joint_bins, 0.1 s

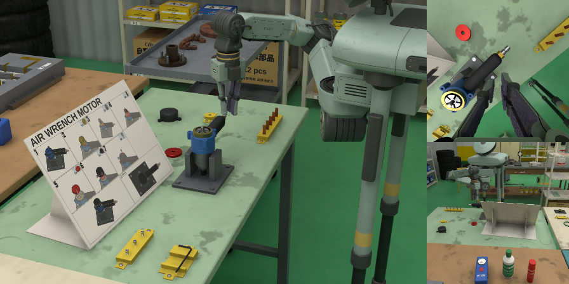R joints 63 107 -59 124 -58 104 105, 555 26 175, 0 1 -100, -58 -81 -1, 13. Torso joints 573. Base. Camera -220 1513 905, 43 -78 -45, -88 -48 -1

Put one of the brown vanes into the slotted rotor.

148 127 126 132 127 126 88 28 128 128 128 128
